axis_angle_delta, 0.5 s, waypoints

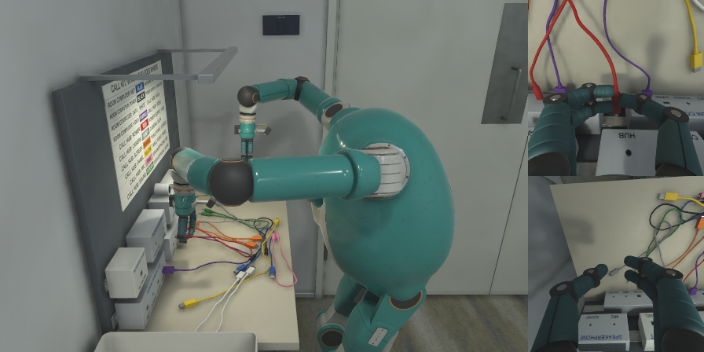R 362 -313 183, 4 0 -100, 0 100 0, 23, tips 0 -20 146, 12 19 146, -12 19 147. L 518 81 95, 7 0 -100, 1 100 0, 3, tips 0 11 128, 12 -10 130, -12 -10 130. Base. Camera 284 1058 682, 1 -93 -38, -100 -1 -1

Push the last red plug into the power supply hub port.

right position: 0.0 0.0 0.0; gripper: 2.2; thumb: 0.0 0.0 0.0; index: 0.0 0.0 0.0; middle: 0.0 0.0 0.0
left position: 1.2 1.8 3.6; rotation: 0.00 0.00 -1.00 4.0; gripper: 0.0; thumb: 0.0 -1.9 -1.3; index: 0.0 1.6 -1.0; middle: 0.0 1.8 -1.1
base: 0.0 0.0 0.0
